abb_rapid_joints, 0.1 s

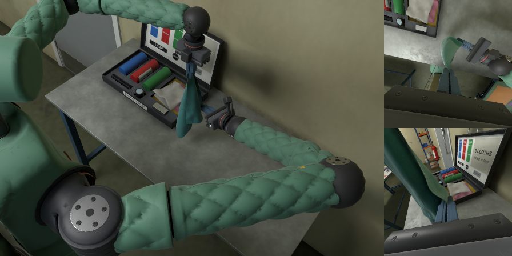R joints 94 42 -129 107 48 17 29, 742 -36 231, 21 91 -35, 97 -23 -1, 2. L joints 88 30 -82 109 95 -98 80, 687 0 436, -8 0 -100, 1 -100 0, 2. Torso joints 885. Base. Camera -34 -569 1317, 49 37 -79, 64 -77 3
T_ROB_R: MoveAbsJ [94.3,41.9,-128.8,107.0,47.8,17.3,29.2], vmax, fine, tool0;
T_ROB_R: g_MoveTo 1.8;
T_ROB_L: MoveAbsJ [88.2,30.0,-81.6,109.0,95.1,-98.1,80.1], vmax, fine, tool0;
T_ROB_L: g_MoveTo 1.8;
Set_torso [885.0];
Set_base [0.0,0.0,0.0];

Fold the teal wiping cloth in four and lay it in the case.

T_ROB_R: MoveAbsJ [94.8,44.0,-127.6,109.5,46.3,11.3,31.8], vmax, fine, tool0;
T_ROB_R: g_MoveTo 3.9;
T_ROB_L: MoveAbsJ [88.0,29.9,-81.8,108.9,94.7,-98.7,71.2], vmax, fine, tool0;
T_ROB_L: g_MoveTo 4.1;
Set_torso [887.7];
